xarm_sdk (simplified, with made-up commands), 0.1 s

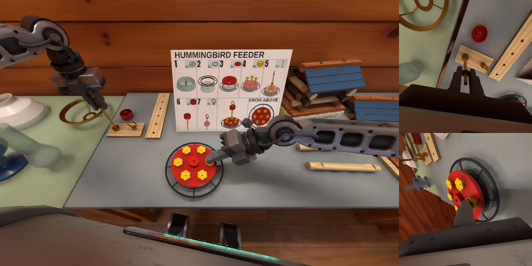R 311 11 73, -13 74 -66, 13 -64 -76, 0. L 414 416 140, 0 0 -100, 34 -94 0, 17. Base. Head 10 52. Camera 113 12 446, 61 10 -78, 17 -99 0
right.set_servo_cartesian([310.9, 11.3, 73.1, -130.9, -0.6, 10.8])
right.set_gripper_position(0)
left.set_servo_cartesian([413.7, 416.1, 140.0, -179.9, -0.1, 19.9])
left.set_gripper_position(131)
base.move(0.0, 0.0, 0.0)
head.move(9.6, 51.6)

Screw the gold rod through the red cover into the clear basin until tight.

right.set_servo_cartesian([310.8, 11.3, 65.4, -131.8, -0.3, 10.8])
left.set_servo_cartesian([414.3, 416.9, 145.2, -179.8, 0.0, 19.9])
left.set_gripper_position(0)
head.move(9.5, 51.5)
